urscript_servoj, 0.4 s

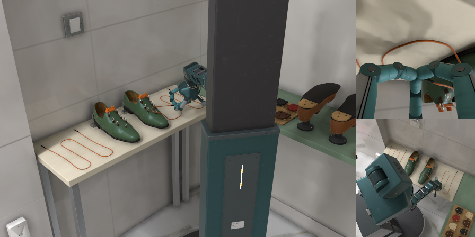R joints -12 -3 85 -17 -53 -84, 447 119 38, 30 51 -81, -46 82 35, 0, tips 0 -7 136, 8 5 137, -7 4 137. Torso joints 829. Base. Camera -1230 386 934, 86 -14 -49, -17 -99 -1
servoj([-0.2149, -0.0477, 1.4764, -0.3039, -0.9310, -1.4717])
rq_move(255)
set_thumb([0.000, -0.007, 0.136])
set_index([0.008, 0.005, 0.137])
set_middle([-0.007, 0.004, 0.137])
set_torso([0.829])
set_base([0.000, 0.000, 0.0000])

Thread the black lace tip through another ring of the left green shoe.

servoj([-0.0903, 0.0145, 1.4551, -0.3659, -1.3141, -1.4534])
set_thumb([0.000, -0.004, 0.134])
set_index([0.003, 0.002, 0.132])
set_middle([-0.003, 0.001, 0.133])
set_base([0.000, 0.000, 0.0001])
